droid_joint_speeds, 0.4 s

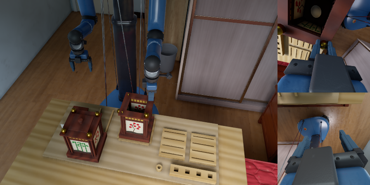R joints 2 -19 128 0 -109 -3, 310 -225 984, 1 0 -100, 0 -100 0, 94. L joints -4 18 91 0 -109 -85, 538 186 1001, 0 0 -100, -100 -2 0, 24. Torso joints 827. Base. Camera 1407 152 1940, -69 -2 -72, -3 100 0

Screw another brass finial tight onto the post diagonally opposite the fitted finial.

[-0.01, 0.00, 0.00, 0.00, 0.00, 0.01, 0.00, 0.01, 0.01, -0.01, 0.01, -0.01, -1.99, 1.00, 0.000, 0.000, 0.000, 0.000]
